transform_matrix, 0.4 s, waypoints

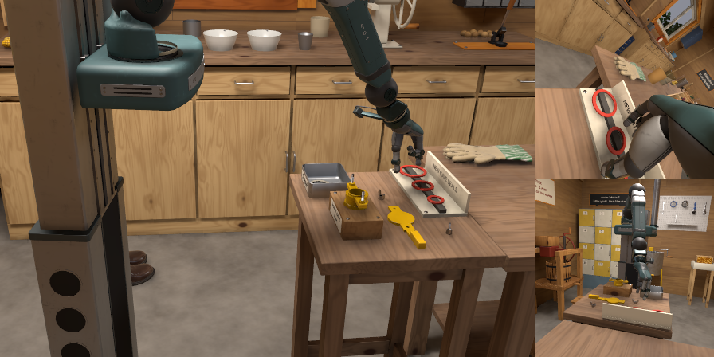R 652 291 82, 9 -13 -99, 79 61 0, 44, tips 15 6 125, 15 87 125, 6 44 74. Base. Camera 309 -1074 667, -1 91 -42, 100 2 3
matrix: -0.602 0.793 0.092 0.652 0.783 0.609 -0.128 0.291 -0.158 -0.004 -0.988 0.082; gripper: 0.044; thumb: 0.015 0.006 0.125; index: 0.015 0.087 0.125; middle: 0.006 0.044 0.074
base: 0.000 0.000 0.000

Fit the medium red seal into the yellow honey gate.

matrix: -0.609 0.786 0.110 0.686 0.773 0.619 -0.141 0.289 -0.179 -0.001 -0.984 0.072; index: 0.015 0.087 0.126
